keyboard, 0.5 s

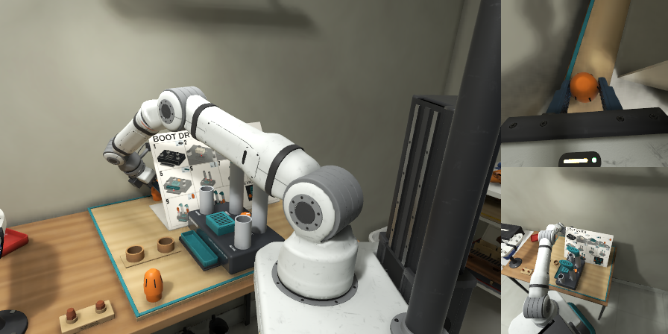R -315 523 1150, 37 78 50, 80 0 -60, 41. Base. Camera 574, 1 35 94, 100 -3 0

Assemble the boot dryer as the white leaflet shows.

> a14 r24 s24 e1 x11
